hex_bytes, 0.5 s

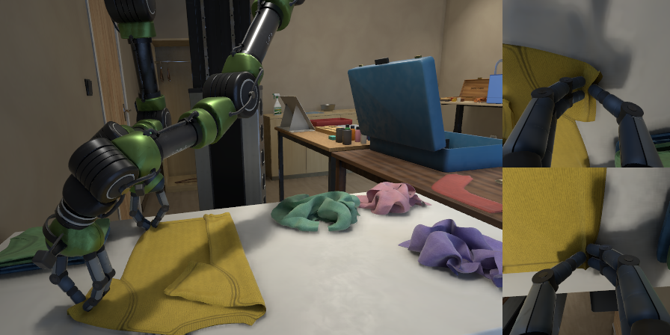R -282 331 790, -1 100 0, -98 -1 -21, 0, tips 0 -9 145, 12 9 147, -12 9 147. L -296 331 475, 0 100 0, -99 0 14, 4, tips 0 12 145, 12 -10 146, -12 -9 146. Base. Camera 1149, -1 24 97, 100 4 0

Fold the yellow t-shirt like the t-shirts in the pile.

7FF7F97F2800800800FFF80085D7E08007AD7E98007B47E77FA7FE80B800800800FFF8007B58028008537FF80085D805800800800
